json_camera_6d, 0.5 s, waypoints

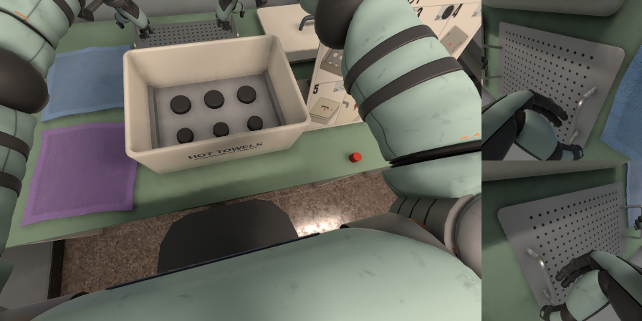R -20 -449 543, 32 -35 88, -84 32 43, 38, tips 13 14 104, 18 65 105, 4 64 106. L -324 -390 506, -62 -17 77, -78 -2 -63, 38, tips 13 -14 105, 18 -65 106, 3 -65 105. Base. Camera 1236, 6 -31 -95
{"right": {"position": [-0.020, -0.449, 0.543], "rotation": [0.436, 0.879, 0.194, -0.842, 0.323, 0.431], "gripper": 0.038, "thumb": [0.013, 0.014, 0.104], "index": [0.018, 0.065, 0.105], "middle": [0.004, 0.064, 0.106]}, "left": {"position": [-0.324, -0.390, 0.506], "rotation": [-0.122, 0.985, 0.120, -0.777, -0.020, -0.629], "gripper": 0.038, "thumb": [0.013, -0.014, 0.105], "index": [0.018, -0.065, 0.106], "middle": [0.003, -0.065, 0.105]}, "base": [0.000, 0.000, 0.000]}

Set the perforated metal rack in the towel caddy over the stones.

{"right": {"position": [-0.021, -0.447, 0.556], "rotation": [0.437, 0.878, 0.194, -0.842, 0.324, 0.431], "gripper": 0.038, "thumb": [0.013, 0.013, 0.104], "index": [0.018, 0.065, 0.105], "middle": [0.004, 0.065, 0.106]}, "left": {"position": [-0.325, -0.388, 0.519], "rotation": [-0.123, 0.985, 0.120, -0.777, -0.020, -0.629], "gripper": 0.038, "thumb": [0.013, -0.014, 0.105], "index": [0.018, -0.065, 0.106], "middle": [0.003, -0.065, 0.105]}, "base": [0.000, 0.000, 0.000]}
